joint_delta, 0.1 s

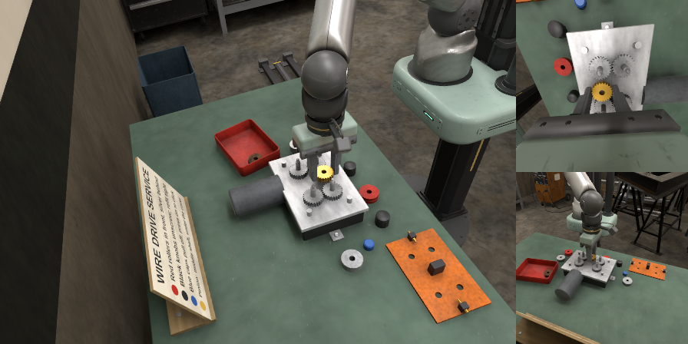R joints 4 40 47 98 -34 57 -34, 500 265 77, 0 0 -100, 100 0 0, 36. Torso joints 505. Camera 727 765 648, -13 -69 -71, -95 30 -12

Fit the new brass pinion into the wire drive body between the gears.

R497504496503496493503490
